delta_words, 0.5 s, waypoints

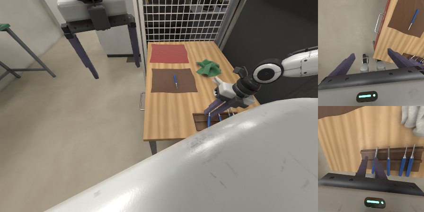R 248 442 274, -27 96 4, 94 28 -21, 25. L -139 214 308, 0 100 0, 90 0 44, 128. Base. Head -26 54. Camera 1361, 0 81 58, 100 0 0

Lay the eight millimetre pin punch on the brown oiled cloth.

R right 6 down 10 near 46 cw 1 tipleft 1 L right 0 tipaway 0
